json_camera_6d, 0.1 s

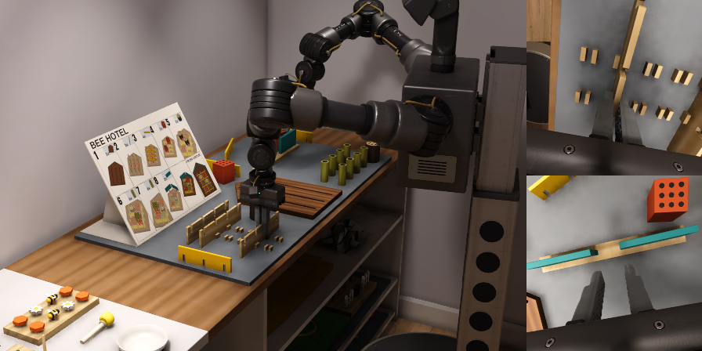R 86 -163 2599, -30 82 49, 47 -32 82, 26. L -2 136 2062, 0 93 37, -88 -17 44, 5. Base. Camera 1681, 0 -93 -36
{"right": {"position": [0.086, -0.163, 2.599], "rotation": [-0.828, -0.482, 0.287, 0.472, -0.322, 0.821], "gripper": 0.026}, "left": {"position": [-0.002, 0.136, 2.062], "rotation": [-0.471, 0.321, -0.821, -0.882, -0.175, 0.438], "gripper": 0.005}, "base": [0.000, 0.000, 0.000]}

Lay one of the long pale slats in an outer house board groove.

{"right": {"position": [0.086, -0.163, 2.599], "rotation": [-0.828, -0.482, 0.287, 0.472, -0.321, 0.821], "gripper": 0.026}, "left": {"position": [-0.003, 0.125, 2.058], "rotation": [-0.471, 0.322, -0.821, -0.882, -0.175, 0.438], "gripper": 0.000}, "base": [0.000, 0.000, 0.000]}
